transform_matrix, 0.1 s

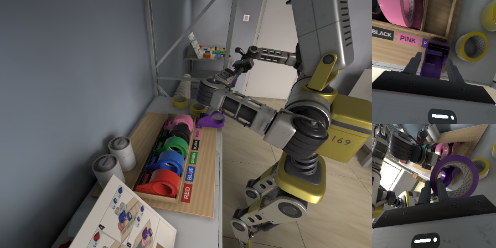R 408 -251 260, 11 88 -46, 88 -31 -37, 17. L 460 -58 120, 34 15 -93, 41 -91 0, 60. Base. Camera 115 680 605, 45 -67 -59, -83 -56 1
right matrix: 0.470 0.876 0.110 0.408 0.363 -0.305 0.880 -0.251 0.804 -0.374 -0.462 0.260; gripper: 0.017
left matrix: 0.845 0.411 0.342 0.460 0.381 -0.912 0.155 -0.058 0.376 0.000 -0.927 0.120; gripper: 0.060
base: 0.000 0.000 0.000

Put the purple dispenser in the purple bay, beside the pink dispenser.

right matrix: 0.468 0.877 0.111 0.408 0.362 -0.305 0.881 -0.251 0.806 -0.373 -0.460 0.260; gripper: 0.000
left matrix: 0.852 0.395 0.345 0.469 0.366 -0.919 0.149 -0.055 0.376 0.000 -0.927 0.101
